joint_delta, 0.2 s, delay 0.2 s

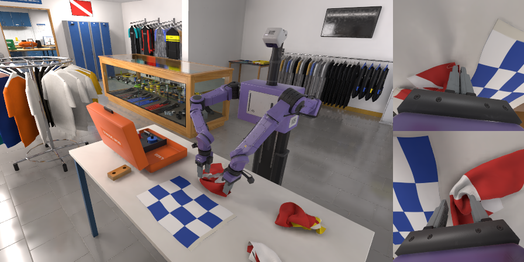R joints 79 21 82 77 -70 -90 -10, 545 -68 71, 0 0 -100, -100 -7 0, 52. L joints 114 2 19 83 -8 -32 -62, 552 98 53, 7 -20 -98, 100 1 7, 6. Torso joints 824. Base. Camera 1297 604 776, -65 -64 -41, -71 71 2

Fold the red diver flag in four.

R530519489590513486694500 L485550502473542439523494 B500500500
